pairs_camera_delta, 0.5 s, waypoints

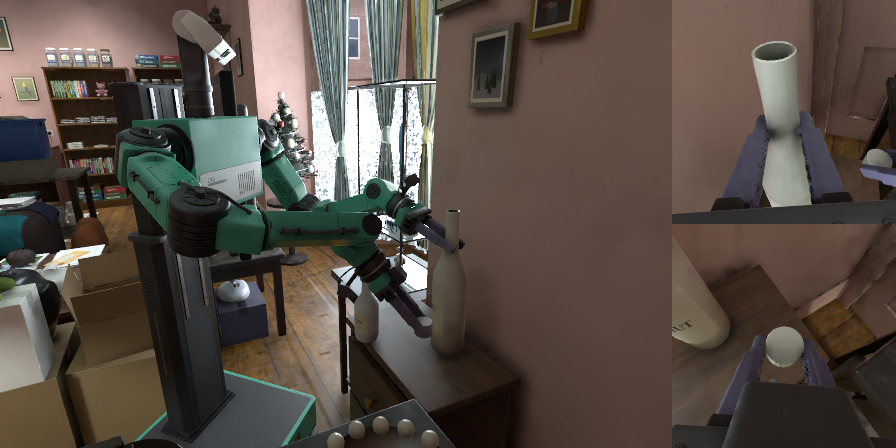R 172 202 755, 64 76 6, -27 29 -92, 34. L 256 47 817, 64 55 -54, -73 23 -64, 28. Camera 555, -3 -95 -30

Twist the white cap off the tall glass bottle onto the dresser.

R: position x=+6 y=+96 z=+46 rotation rx=+0.0 ry=+0.6 rz=+0.2 grip=-34 | L: position x=-1 y=+1 z=+1 rotation rx=+0.3 ry=+0.1 rz=+0.5 grip=-28
